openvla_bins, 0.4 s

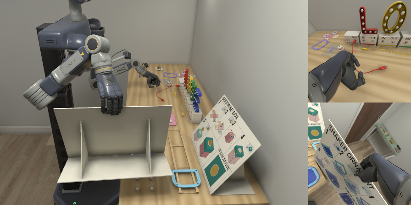R -145 28 872, -10 83 55, 51 52 -69, 0, tips 18 47 122, 20 59 125, 3 53 124, -12 48 119, -28 54 110. L 7 -109 1767, 23 97 10, -80 25 -54, 9, tips 17 -29 106, 18 -64 108, 7 -44 74, -10 -40 66, -22 -39 59. Base. Camera 1667, 4 -88 -47

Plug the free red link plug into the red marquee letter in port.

128 129 127 128 128 128 0 128 128 128 128 128 128 128 128 128 128 128 128 128 128 128 142 148 115 128 131 130 25 128 128 128 128 128 128 128 128 128 128 128 128 128 128 128 128 128 128
